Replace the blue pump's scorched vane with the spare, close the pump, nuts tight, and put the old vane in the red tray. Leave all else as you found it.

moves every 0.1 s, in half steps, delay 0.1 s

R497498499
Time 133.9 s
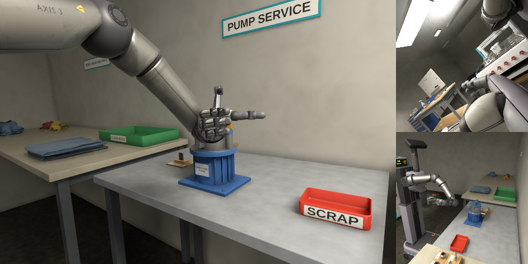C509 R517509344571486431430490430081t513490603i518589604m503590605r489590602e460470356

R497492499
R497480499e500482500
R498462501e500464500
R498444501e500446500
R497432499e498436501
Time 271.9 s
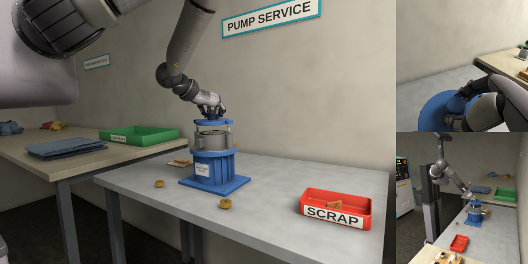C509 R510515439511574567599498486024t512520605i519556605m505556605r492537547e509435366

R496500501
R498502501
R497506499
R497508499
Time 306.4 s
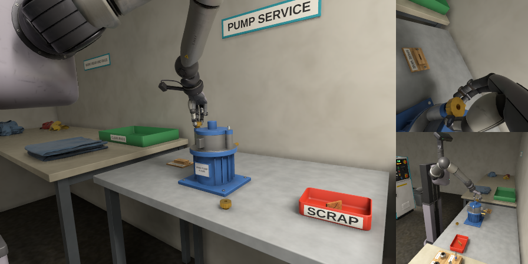C509 R497522450500600500533500594027t512519604i520557606m506558605r492534555e507433370

R496498499500534500500t502520495i499492497m499490497
R497498499500562500500i499492498r500500497
R498498501499598498500e490510554
R498498501501626497500r500500498
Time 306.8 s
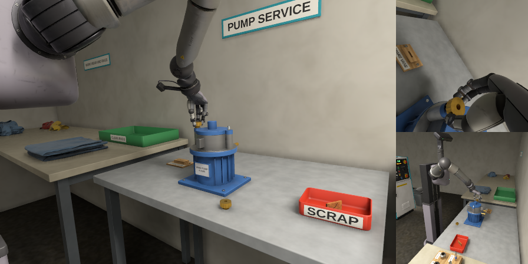C509 R497522450500600500554500584023t513521604i520557605m505557606r492534553e507434372

R498498501501644497500t501517495r500500498
R497498499501652497500t501518494i498491497m500490496r500500498
R497498499501654497500t502521493i498490497m500489496r500500498
R497498499499656498500t503523492m500488495r500500498
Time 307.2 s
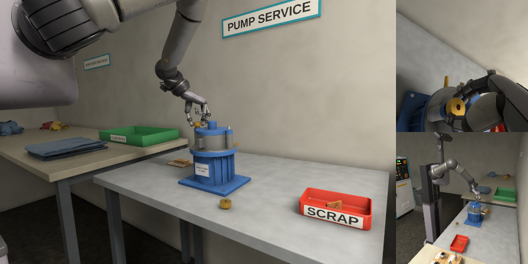C509 R497523450499600500595500530023t512521604i520556605m505557605r492534551e502436387

R495498497499656498500t503525492i499489497r500501498
R495498497499654498500
R495498497499654498500
R495496497500654500500
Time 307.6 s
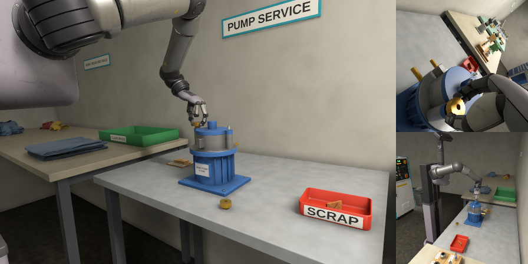C509 R498523450500600500583500444023t512521604i520556605m505557605r492535548e496442400

R493496498500654500500m499487495r500501499
R493498498500654500500
R494498500500654500500
R494498500500654500500
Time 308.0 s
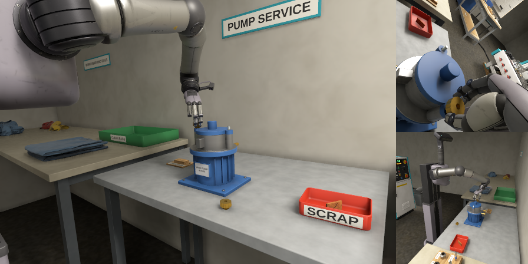C509 R497523450500600500498500400022t513522604i521556605m505556605r492536547e494451405

R496498499500656500500
R496498499502656499500
R496498499500656500500
R494498500500656500500e564500395
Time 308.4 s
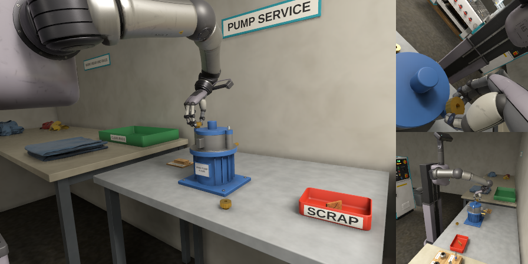C509 R498523450501600501421501439022t513521604i521556605m505556605r492536547e500455400

R494498500500656500500
R494498500500656500500
R494498500502656499500i497489496m500489496
R494498500503652501500
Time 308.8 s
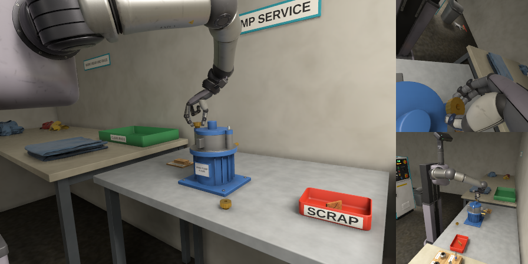C509 R498523450501600500401501512022t512521605i521555605m505556605r492536547e510454382

R496498499503634501500
R496498499503608501500
R496498501503570501500
hold
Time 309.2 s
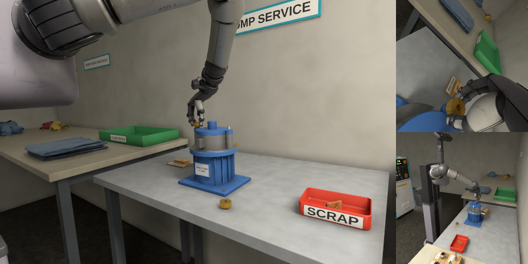C509 R497523450501600500444501583022t511521604i520555605m505556605r492536547e512445368

hold
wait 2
R496498501500500500500
R496498501500498500500t503513497i499495499m500494498
R496498501500496500500t501500500i500499500m500499500
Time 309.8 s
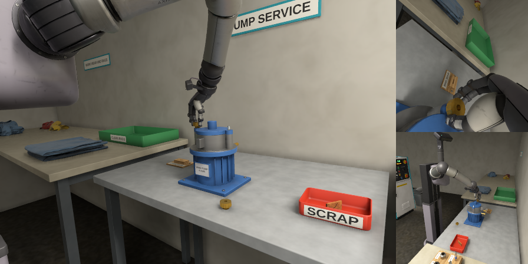C509 R497523450500600500452500588022t510521604i520555605m505556605r492536547e511441367

R496498501500484500500t500499500i500502500m500501500
R496498499500464500500t500498500i500503500m500503500
R497500499499432498500t500498500i500504500m500504500
R498500501499394498500t501495500i500506500m500506500r500499502
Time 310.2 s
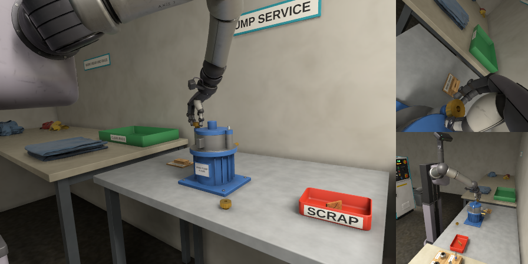C509 R497523450500600500442500581028t510517605i520558605m504558606r492536547e512443367

R499500503498366501500t502496499r500499504
R497498503499352503500t502498499r500499504
R496496501499346503500t501500500i500502500m501501500r500499505
R496496499501346502500r500499504
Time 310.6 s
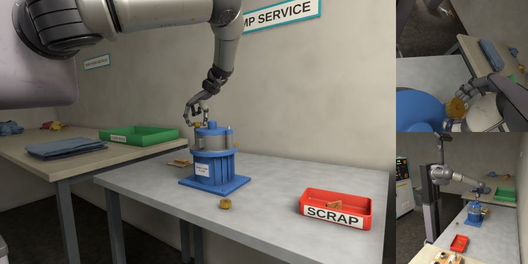C509 R497523450501600500402501521037t512514604i520563605m504564606r492534551e512453377

R495496497499346503500r500500503
R497496497498346501500r500500502
R497498499498346501500
R497496499497346499500
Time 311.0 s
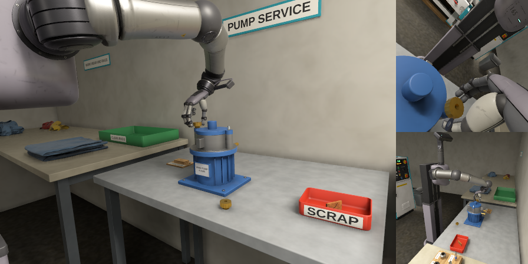C509 R497523450500600501422501438037t512514605i520564605m505564606r492534555e504458396

R497496499497346499500
R499496498497344499500e466452530
R499498498497346499500
R499498498497346499500
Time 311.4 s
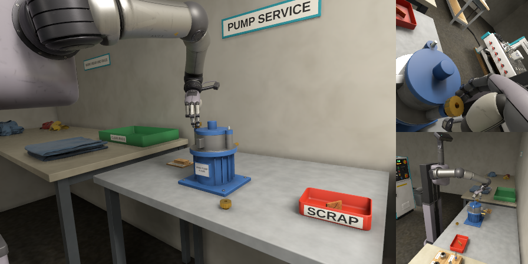C509 R497523450500600501499501400037t512514605i520564605m505564606r492534555e496455404

R499498498498346501500
R499498498498346501500
R499498498498346501500
R497498499498346501500
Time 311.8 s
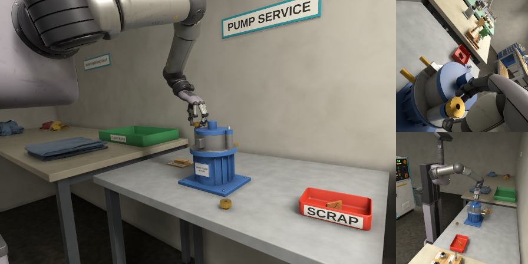C509 R497523450500600500570500428037t512514605i520564605m505564606r492534555e496445402

R497498499498346501500
R496498499498346501500
R496498499498346501500
R496498499500346500500
